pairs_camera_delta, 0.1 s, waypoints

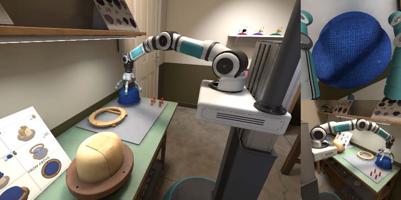R -179 -84 1252, -5 91 41, -93 -19 31, 158, tips 0 -106 136, 100 -33 136, 62 86 136, -62 85 136, -101 -33 136. Base. Camera 1349, 2 -92 -40

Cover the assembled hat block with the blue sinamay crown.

position x=-1 y=+7 z=+4 rotation rx=+0.7 ry=-0.2 rz=+1.1 thumb thumb_x=+0 thumb_y=+0 thumb_z=+0 index index_x=+1 index_y=+0 index_z=+0 middle middle_x=+0 middle_y=+1 middle_z=-1 ring ring_x=+0 ring_y=+0 ring_z=+0 little little_x=-1 little_y=+0 little_z=-1 | base forward=+0 left=+0 turn_left=+0.0
